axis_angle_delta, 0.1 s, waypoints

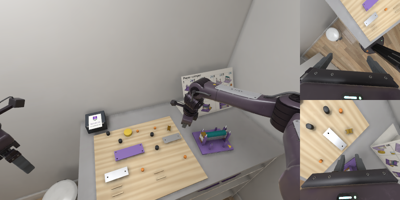R 571 -383 134, 21 -8 -97, 76 -62 22, 32. L 452 270 351, 0 0 -100, -71 -70 0, 110. Base. Camera 136 -29 740, 73 -25 -64, -32 -95 0

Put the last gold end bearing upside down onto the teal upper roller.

right position: 2.8 2.0 -1.6; rotation: 0.23 -0.42 -0.88 31.0
left position: 0.1 0.0 0.0; rotation: 0.65 0.40 0.65 0.2
base: 0.0 0.0 0.0
